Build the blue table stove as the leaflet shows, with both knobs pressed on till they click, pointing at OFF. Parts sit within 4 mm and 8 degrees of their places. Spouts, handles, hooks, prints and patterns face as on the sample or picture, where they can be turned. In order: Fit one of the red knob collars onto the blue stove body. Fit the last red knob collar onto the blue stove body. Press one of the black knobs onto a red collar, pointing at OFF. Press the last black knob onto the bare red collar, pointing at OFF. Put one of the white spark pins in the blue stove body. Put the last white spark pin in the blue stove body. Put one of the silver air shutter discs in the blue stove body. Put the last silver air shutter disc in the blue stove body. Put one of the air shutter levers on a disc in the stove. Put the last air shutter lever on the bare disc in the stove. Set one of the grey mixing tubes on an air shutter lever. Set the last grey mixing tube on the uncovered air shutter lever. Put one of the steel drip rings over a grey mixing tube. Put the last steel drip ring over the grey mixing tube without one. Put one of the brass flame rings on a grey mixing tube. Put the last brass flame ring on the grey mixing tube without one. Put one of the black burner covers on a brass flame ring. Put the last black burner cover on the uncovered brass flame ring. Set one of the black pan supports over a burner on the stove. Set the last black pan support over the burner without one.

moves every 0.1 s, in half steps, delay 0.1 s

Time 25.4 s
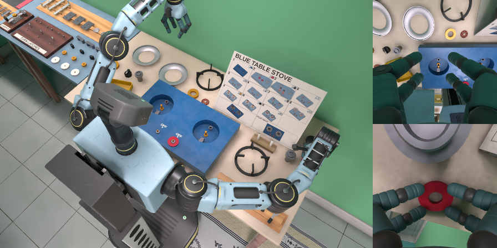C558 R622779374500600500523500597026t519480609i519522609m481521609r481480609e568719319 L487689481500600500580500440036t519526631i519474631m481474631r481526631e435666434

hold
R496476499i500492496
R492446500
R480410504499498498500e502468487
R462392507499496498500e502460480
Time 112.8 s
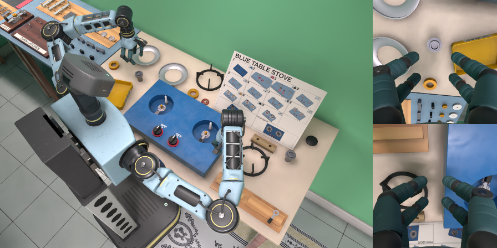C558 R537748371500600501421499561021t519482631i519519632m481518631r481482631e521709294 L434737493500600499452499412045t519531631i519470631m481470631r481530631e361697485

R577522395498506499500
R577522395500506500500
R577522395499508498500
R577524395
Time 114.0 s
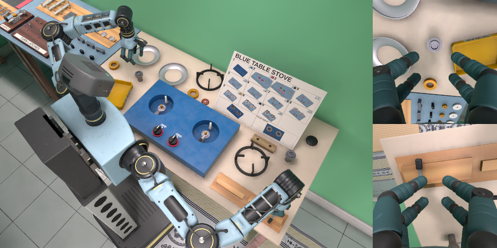C558 R574759322499600500427499568021t519482631i519519632m481518631r481482631e509712283 L434737493500600500452499412045t519531631i519470631m481470631r481530631e361697485

hold
hold
hold
hold
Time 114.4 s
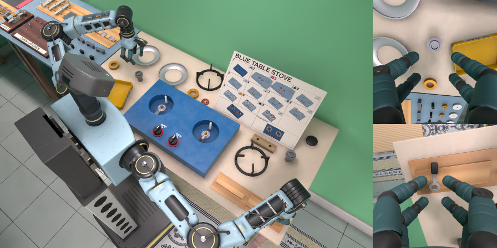C558 R577762318500600500428500569021t519482631i519519632m481518631r481482631e510712283 L434737493500600500452499412045t519531631i519470631m481470631r481530631e361697485

R501518496
R501532496498500501500
R501544496
R501544498
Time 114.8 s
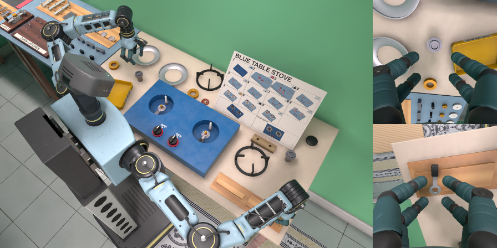C558 R577766317500600499428500569021t519482631i519519632m481518631r481482631e510712283 L434737493500600500452499412045t519531631i519470631m481470631r481530631e361697485

R501534498
R501522498
hold
hold
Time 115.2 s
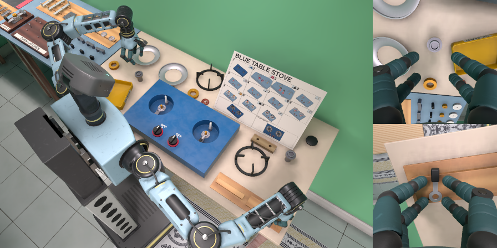C558 R577770317500600499428500569021t519482631i519519632m481518631r481482631e510712283 L434737493500600500452499412045t519531631i519470631m481470631r481530631e361697485

hold
R499506498502500499500t500505500i500494500m500495500r500506500
R499508498
Rt500505500i500494500m500495500
Rt500505500i500494500m500495500r500506500
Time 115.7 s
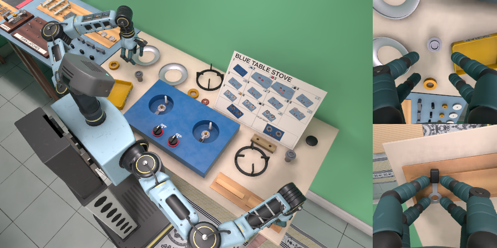C558 R577771318500600500428500569011t519486631i519514632m481514631r481487631e510712283 L434737493500600500452499412045t519531631i519470631m481470631r481530631e361697485

Rt500505500i500494500m500494500r500506500
Rt499500500i500499500r500506500
Rt500499500i500499499m500494500r500506500
Rt500504498i500493497m500496498r500504498
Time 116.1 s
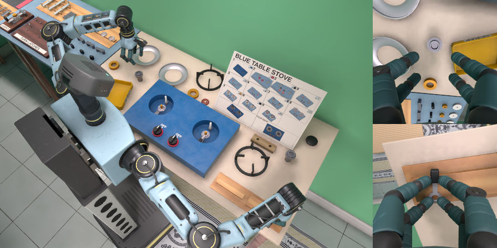C558 R577770318500600500428500569010t518487632i519513632m481511632r481490632e510712283 L434737493500600500452499412045t519531631i519470631m481470631r481530631e361697485

R501506498t500508497i500488495m500491495r500509495
Rt500511496i500483493m500487493r500514493
Ri500483493m500485493r500515493
R500500500
R495480506
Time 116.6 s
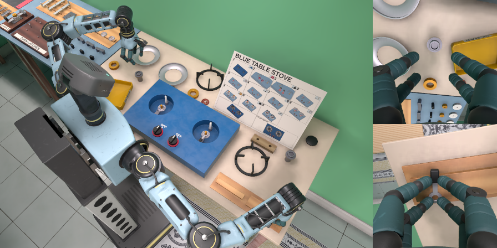C558 R577771318500600500428500569007t518489631i519511632m481511631r481490632e510712283 L434737493500600500452499412045t519531631i519470631m481470631r481530631e361697485

R486458515m500486494
R463444538502498499500e484504490
R441442562e487508491
R424452579500498500500
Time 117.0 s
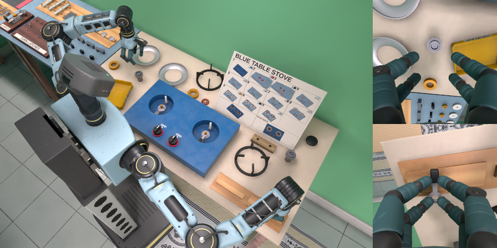C558 R573763322501600500427500569007t518489631i519511632m481511631r481490632e509712282 L434737493500600500452499412045t519531631i519470631m481470631r481530631e361697485

R416464588501498502500
R411476592501496502500
R409484594
R407488595501496502500
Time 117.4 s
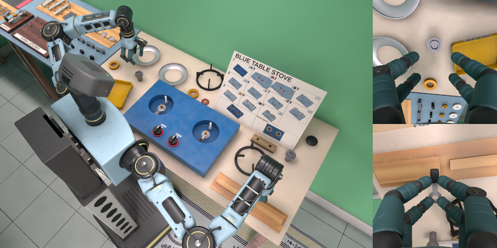C558 R557756340501600500426501567007t518489631i519511632m481511631r481490632e507713281 L434737493500600500452499412045t519531631i519470631m481470631r481530631e361697485

R407490595
R407492595
R407492595503496503500
R407492595
